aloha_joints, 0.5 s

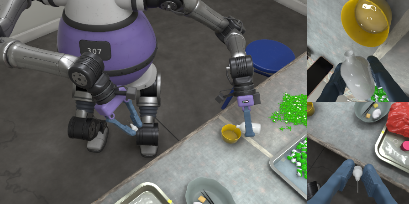R joints 89 -3 -86 72 -94 59 -163, 512 197 189, 17 54 -82, 87 -48 -13, 14. L joints -28 46 35 122 -141 70 -92, 397 555 68, 61 24 -75, -79 18 -59, 31. Torso joints 146. Camera 994 308 863, -65 -7 -76, -11 99 0
[-0.494, 0.802, 0.602, 2.131, -2.456, 1.213, -1.613, 0.31, 1.561, -0.058, -1.501, 1.265, -1.639, 1.033, -2.837, 0.14, 0.146]

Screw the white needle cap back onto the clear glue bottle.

[-0.425, 0.835, 0.687, 1.973, -2.046, 1.316, -1.668, 0.22, 1.561, -0.059, -1.501, 1.265, -1.638, 1.033, -2.837, 0.00, 0.146]
